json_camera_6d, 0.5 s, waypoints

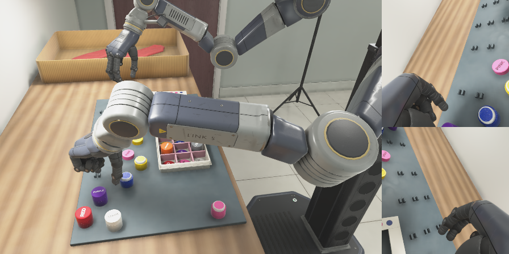R -205 -160 920, -3 82 57, -65 42 -63, 40, tips 15 19 124, 24 74 125, 6 74 125, -9 40 66, -21 39 59. L -179 98 615, -2 82 58, 81 35 -47, 24, tips 15 -19 124, 15 -74 125, 6 -44 74, -10 -40 66, -22 -39 59. Base. Camera 513, 3 -82 -57
{"right": {"position": [-0.205, -0.160, 0.920], "rotation": [0.761, 0.387, -0.521, -0.649, 0.420, -0.635], "gripper": 0.040, "thumb": [0.015, 0.019, 0.124], "index": [0.024, 0.074, 0.125], "middle": [0.006, 0.074, 0.125], "ring": [-0.009, 0.040, 0.066], "little": [-0.021, 0.039, 0.059]}, "left": {"position": [-0.179, 0.098, 0.615], "rotation": [0.584, -0.459, 0.670, 0.812, 0.352, -0.466], "gripper": 0.024, "thumb": [0.015, -0.019, 0.124], "index": [0.015, -0.074, 0.125], "middle": [0.006, -0.044, 0.074], "ring": [-0.010, -0.040, 0.066], "little": [-0.022, -0.039, 0.059]}, "base": [0.000, 0.000, 0.000]}

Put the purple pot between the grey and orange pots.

{"right": {"position": [-0.205, -0.160, 0.920], "rotation": [0.761, 0.387, -0.521, -0.648, 0.420, -0.635], "gripper": 0.040, "thumb": [0.015, 0.019, 0.124], "index": [0.024, 0.074, 0.125], "middle": [0.006, 0.074, 0.125], "ring": [-0.010, 0.041, 0.066], "little": [-0.021, 0.039, 0.059]}, "left": {"position": [-0.195, 0.113, 0.604], "rotation": [0.582, -0.455, 0.674, 0.813, 0.350, -0.466], "gripper": 0.025, "thumb": [0.015, -0.019, 0.124], "index": [0.015, -0.073, 0.125], "middle": [0.006, -0.044, 0.074], "ring": [-0.010, -0.041, 0.066], "little": [-0.021, -0.039, 0.059]}, "base": [0.000, 0.000, 0.000]}
